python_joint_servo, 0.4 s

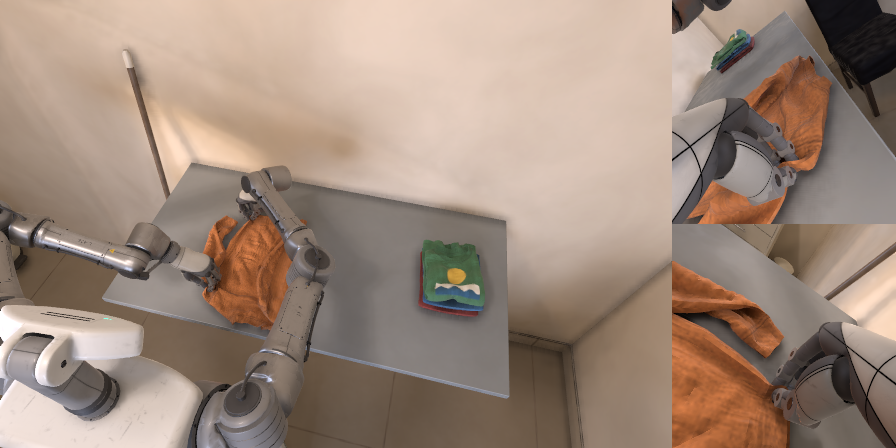R joints 73 16 -54 56 87 -65 -37, 756 56 16, -1 -2 -100, 16 99 -3, 0, tips 19 51 131, 24 64 135, 7 59 134, -11 57 131. L joints 72 67 -93 135 64 -30 11, 472 98 21, 1 -6 -100, -16 99 -6, 0, tips 18 -48 132, 28 -62 135, 6 -60 134, -11 -57 131. Torso joints 694. Base. Camera -42 -404 1104, 60 13 -79, 22 -97 1
right.servo_j([1.267, 0.287, -0.947, 0.974, 1.511, -1.137, -0.645])
right.gripper.move(0.000)
right.move_thumb(0.019, 0.051, 0.131)
right.move_index(0.024, 0.064, 0.135)
right.move_middle(0.007, 0.059, 0.134)
right.move_ring(-0.011, 0.057, 0.131)
left.servo_j([1.260, 1.169, -1.615, 2.363, 1.117, -0.522, 0.184])
left.gripper.move(0.000)
left.move_thumb(0.018, -0.048, 0.132)
left.move_index(0.028, -0.062, 0.135)
left.move_middle(0.006, -0.060, 0.134)
left.move_ring(-0.011, -0.057, 0.131)
torso.move(0.694)
base.move(0.000, 0.000, 0.000)

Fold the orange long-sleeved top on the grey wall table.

right.servo_j([1.249, 0.311, -0.912, 1.012, 1.537, -1.127, -0.680])
right.move_thumb(0.021, 0.075, 0.117)
right.move_index(0.022, 0.042, 0.126)
right.move_middle(0.006, 0.051, 0.130)
left.servo_j([1.367, 1.143, -1.616, 2.380, 1.220, -0.610, 0.181])
left.move_thumb(0.021, -0.075, 0.118)
left.move_index(0.022, -0.042, 0.127)
left.move_middle(0.006, -0.051, 0.130)
left.move_ring(-0.011, -0.056, 0.131)
base.move(0.000, 0.000, 0.001)
